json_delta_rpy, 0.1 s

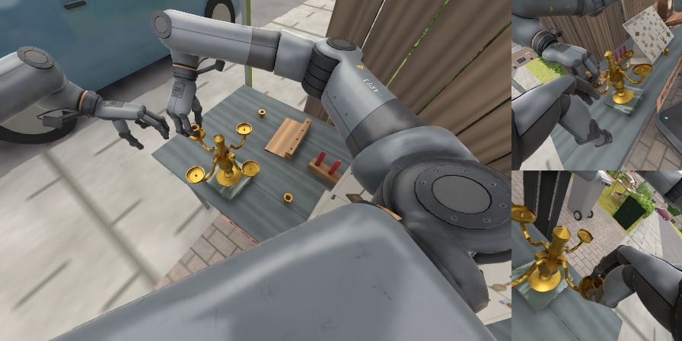R 542 -2 209, -2 -3 -100, -71 70 0, 20, tips 17 29 124, 25 65 125, 6 66 125, -13 40 61. L 553 129 205, -26 -19 -95, 0 98 -20, 67, tips 17 -5 124, 27 -88 125, 6 -88 125, -13 -41 67. Base. Head -23 59. Camera 112 -26 600, 47 -20 -86, -39 -92 0

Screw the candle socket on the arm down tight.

{"right": {"position": {"x": -1.2, "y": 0.0, "z": -0.1}, "rotation": {"roll": -0.2, "pitch": -0.4, "yaw": -11.7}, "grip": 0.05}}
